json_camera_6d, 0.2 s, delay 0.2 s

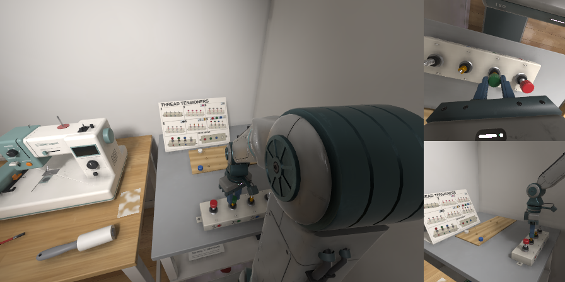R 82 219 622, 0 82 57, -85 30 -43, 27. Base. Camera 633, 0 -82 -57
{"arm": {"position": [0.082, 0.219, 0.622], "rotation": [0.521, 0.489, -0.700, -0.854, 0.299, -0.427], "gripper": 0.027}, "base": [0.000, 0.000, 0.000]}

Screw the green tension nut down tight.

{"arm": {"position": [0.082, 0.219, 0.620], "rotation": [-0.353, 0.536, -0.767, -0.936, -0.202, 0.289], "gripper": 0.000}, "base": [0.000, 0.000, 0.000]}
